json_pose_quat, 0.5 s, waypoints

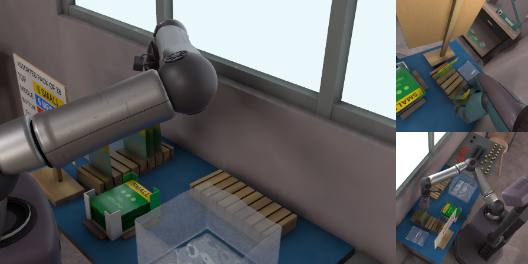R 452 280 155, 6 -23 -97, -53 82 -23, 14, tips 15 26 124, 15 68 125, 6 43 74, -10 40 66, -21 39 60. Base. Camera 51 -711 707, 43 77 -48, 87 -49 1
{"arm": {"position": [0.452, 0.280, 0.155], "rotation": [0.005, 0.279, -0.953, 0.122], "gripper": 0.014, "thumb": [0.015, 0.026, 0.124], "index": [0.015, 0.068, 0.125], "middle": [0.006, 0.043, 0.074], "ring": [-0.010, 0.040, 0.066], "little": [-0.021, 0.039, 0.060]}, "base": [0.000, 0.000, 0.000]}

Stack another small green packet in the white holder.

{"arm": {"position": [0.473, 0.321, 0.161], "rotation": [-0.034, 0.565, -0.819, 0.090], "thumb": [0.015, 0.027, 0.124], "index": [0.015, 0.067, 0.125], "ring": [-0.010, 0.040, 0.065], "little": [-0.021, 0.039, 0.059]}}
